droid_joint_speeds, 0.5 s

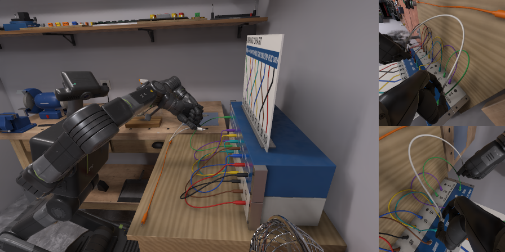R joints 143 13 -99 94 80 -69 -10, 577 20 178, 70 -44 -56, 33 90 -30, 1, tips 18 35 107, 18 56 109, 7 45 63, -10 43 56, -22 42 50. L joints 139 60 -100 108 92 -57 -55, 589 246 146, 77 28 -57, -12 95 30, 1, tips 17 -35 107, 19 -57 109, 7 -46 63, -10 -43 55, -22 -42 51. Torso joints 136. Base. Camera 612 -694 513, -9 91 -41, 100 8 -4

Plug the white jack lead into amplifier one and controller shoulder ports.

[-0.16, -0.19, 0.07, -0.38, 0.06, 0.17, -0.42, 1.00, 0.000, -0.002, 0.001, 0.000, 0.002, 0.001, 0.000, 0.000, 0.000, 0.000, 0.000, 0.000, 0.000, 0.000, 0.000, -0.43, -0.08, 0.02, -0.29, 0.19, 0.40, -0.54, 1.00, -0.001, 0.017, 0.011, -0.003, -0.015, 0.011, 0.000, 0.000, -0.002, 0.000, 0.000, 0.000, 0.000, 0.000, 0.000, 0.000, 0.000, 0.000, 0.000]
